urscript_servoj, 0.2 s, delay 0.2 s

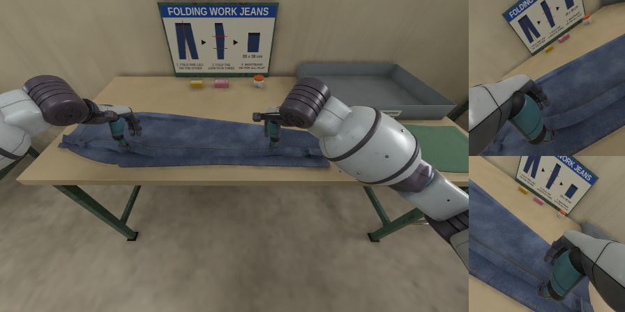R joints 80 42 -49 123 34 -95 57, 696 -129 876, 1 0 -100, 100 -1 1, 53, tips 21 21 153, 30 94 155, 5 95 155. L joints 87 73 -59 118 54 -65 47, 703 367 875, 1 0 -100, -100 0 -1, 53, tips 21 -21 153, 30 -95 155, 5 -95 155. Torso joints 364. Base. Head 0 49. Camera 235 0 1311, 66 0 -75, 0 -100 0
servoj([1.3897, 0.7294, -0.8514, 2.1529, 0.5956, -1.6567, 1.0022]) # right
rq_move(141) # right
set_thumb([0.021, 0.021, 0.153]) # right
set_index([0.030, 0.094, 0.155]) # right
set_middle([0.005, 0.095, 0.155]) # right
servoj([1.5160, 1.2720, -1.0216, 2.0582, 0.9392, -1.1341, 0.8257]) # left
rq_move(142) # left
set_thumb([0.021, -0.021, 0.153]) # left
set_index([0.030, -0.095, 0.155]) # left
set_middle([0.005, -0.095, 0.155]) # left
set_torso([0.364])
set_base([0.000, 0.000, 0.0000])
set_head([0.0005, 0.8486])

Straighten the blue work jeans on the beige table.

servoj([1.3348, 0.7420, -0.8711, 2.1558, 0.5506, -1.6071, 1.0065]) # right
set_index([0.030, 0.095, 0.155]) # right
servoj([1.4956, 1.2687, -1.0608, 2.0458, 0.8922, -1.0917, 0.8565]) # left
rq_move(141) # left
set_middle([0.005, -0.094, 0.155]) # left
set_base([0.000, 0.000, -0.0001])
